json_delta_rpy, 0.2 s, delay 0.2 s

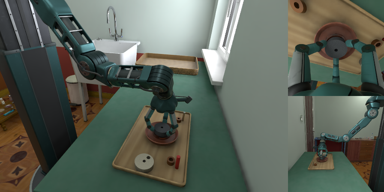R 564 61 809, 0 0 -100, 11 -99 0, 57, tips 0 -36 152, 32 19 152, -32 18 152. Base. Camera 739 -418 1223, -42 77 -48, 87 48 2

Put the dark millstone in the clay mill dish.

{"arm": {"position": {"x": 0.3, "y": 0.9, "z": -4.5}, "grip": 0.28}}
